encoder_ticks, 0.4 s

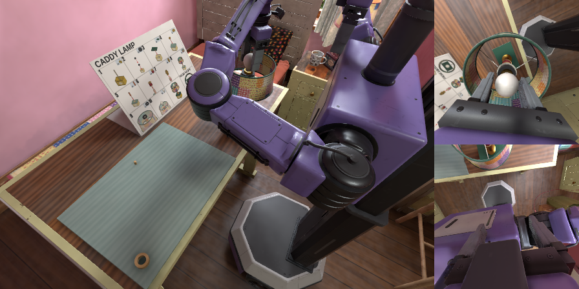R joints 139 51 115 132 109 135 -130, 147 -144 1166, 0 0 -100, 0 -100 0, 94. L joints 95 -5 112 86 -28 -146 -157, 375 -116 1045, 0 0 -100, -79 61 0, 54. Torso joints 677. Base. Camera 175 546 1436, 26 -58 -77, -89 -46 5
3634,2630,3354,3552,3287,3583,568,94,3124,1994,3325,3021,1727,384,258,54,677,0,0,2048

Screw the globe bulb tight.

3632,2631,3355,3556,3289,3578,571,94,3185,2014,3268,3020,1711,495,516,54,679,0,0,2048
